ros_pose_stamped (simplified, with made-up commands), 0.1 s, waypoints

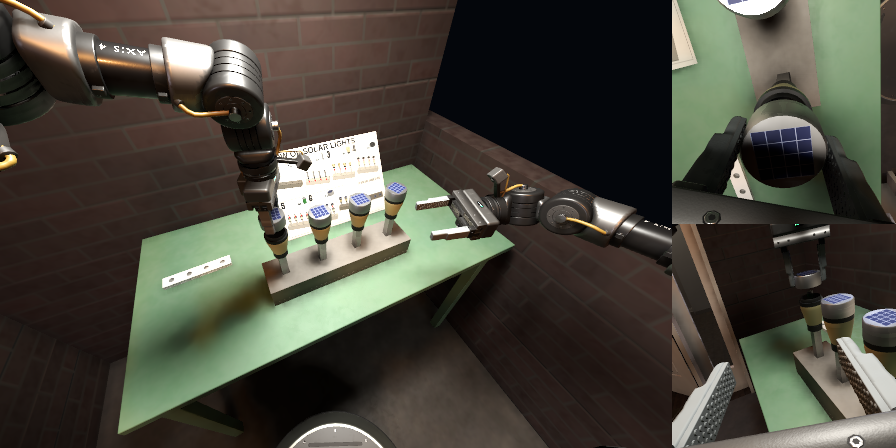R 506 -211 291, -10 99 -9, 99 10 3, 80. L 529 135 280, 1 1 -100, -100 -1 -1, 58. Base. Camera 131 -2 660, 70 -1 -71, -2 -100 0
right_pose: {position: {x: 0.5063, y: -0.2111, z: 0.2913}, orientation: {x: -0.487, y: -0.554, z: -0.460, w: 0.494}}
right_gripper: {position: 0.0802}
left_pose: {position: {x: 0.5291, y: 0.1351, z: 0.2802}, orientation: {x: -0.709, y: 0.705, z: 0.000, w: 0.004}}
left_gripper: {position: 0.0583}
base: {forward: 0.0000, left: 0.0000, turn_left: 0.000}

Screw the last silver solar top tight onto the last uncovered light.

right_pose: {position: {x: 0.5070, y: -0.2107, z: 0.2919}, orientation: {x: -0.487, y: -0.554, z: -0.459, w: 0.495}}
left_pose: {position: {x: 0.5286, y: 0.1357, z: 0.2808}, orientation: {x: -0.726, y: 0.687, z: 0.000, w: 0.003}}
left_gripper: {position: 0.0484}
base: {forward: -0.0002, left: 0.0000, turn_left: 0.000}
